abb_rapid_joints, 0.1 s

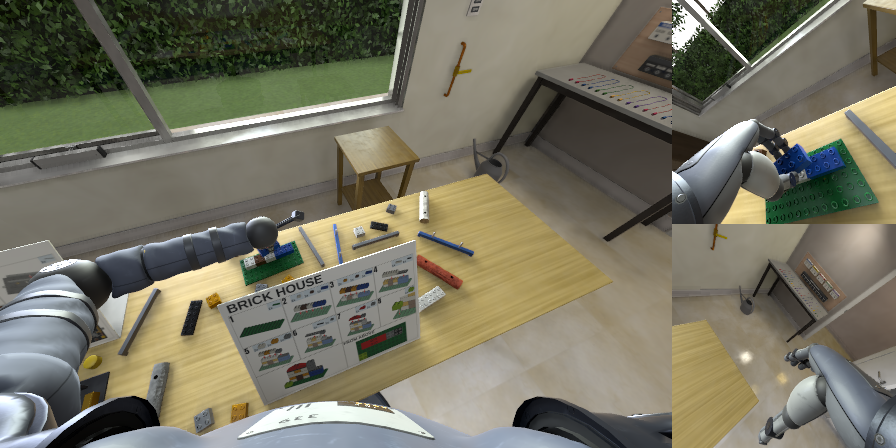R joints -7 125 -9 68 111 -55 29, 477 -698 487, 0 0 -100, 69 -72 0, 96, tips 15 -12 123, 21 106 124, 4 106 125, -13 107 122, -28 104 102. L joints 52 41 -81 101 22 -85 101, 535 216 73, 0 1 -100, -82 -57 0, 25, tips 17 -26 124, 23 -67 125, 4 -65 125, -10 -43 56, -22 -42 50. Torso joints 772. Base. Head 0 52. Camera 126 0 697, 62 0 -78, 0 -100 0
T_ROB_R: MoveAbsJ [-7.5,125.0,-8.7,68.0,111.4,-55.3,28.8], vmax, fine, tool0;
T_ROB_R: g_MoveTo 96.0;
T_ROB_R: Set_thumb [15.0,-12.0,123.1];
T_ROB_R: Set_index [21.1,105.7,124.2];
T_ROB_R: Set_middle [4.0,106.2,125.3];
T_ROB_R: Set_ring [-12.5,106.7,121.6];
T_ROB_R: Set_little [-28.1,104.4,102.2];
T_ROB_L: MoveAbsJ [52.1,40.7,-81.1,101.2,21.7,-85.4,100.6], vmax, fine, tool0;
T_ROB_L: g_MoveTo 24.8;
T_ROB_L: Set_thumb [17.1,-26.2,124.2];
T_ROB_L: Set_index [23.0,-66.9,125.1];
T_ROB_L: Set_middle [3.8,-65.0,124.8];
T_ROB_L: Set_ring [-9.9,-42.7,55.6];
T_ROB_L: Set_little [-21.8,-41.9,50.5];
Set_torso [772.1];
Set_base [0.0,0.0,0.0];
Set_head [0.1,51.6];

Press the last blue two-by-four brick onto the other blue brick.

T_ROB_L: MoveAbsJ [53.8,38.6,-83.4,99.8,21.5,-81.9,97.3], vmax, fine, tool0;
T_ROB_L: g_MoveTo 10.3;
T_ROB_L: Set_thumb [20.3,-70.2,102.2];
T_ROB_L: Set_index [20.7,-44.1,116.8];
T_ROB_L: Set_middle [4.8,-44.4,114.8];
T_ROB_L: Set_ring [-10.1,-42.6,55.6];
T_ROB_L: Set_little [-21.2,-41.5,51.3];
Set_base [0.1,0.0,0.0];
